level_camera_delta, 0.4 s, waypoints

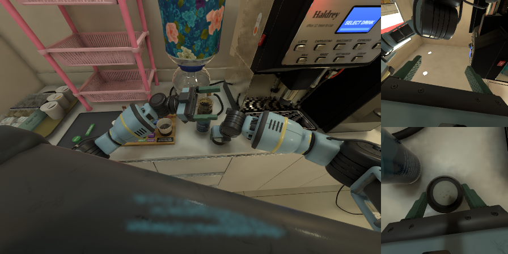R 149 521 388, -2 92 39, 100 0 6, 76. L 81 262 335, 94 -25 -25, 17 -29 94, 100. Base. Head 15 49. Camera 541, 0 75 66, 100 0 0

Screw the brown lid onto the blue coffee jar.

R500444496502500508490 L500500500 B500500500 E501500
